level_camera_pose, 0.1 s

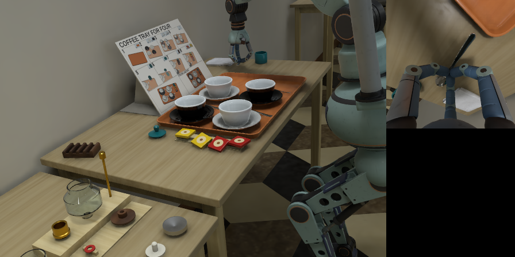R 158 503 1776, 0 100 1, -92 0 38, 2, tips 0 -12 133, 6 4 132, -7 4 133. Base. Camera 1305, -4 41 91, 99 11 0
R540626694500600501408500538002t500500500i500500500m500500500 B500500500

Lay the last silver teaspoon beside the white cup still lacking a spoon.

R537617685498600500402498518000t500502499i498498498m503498499
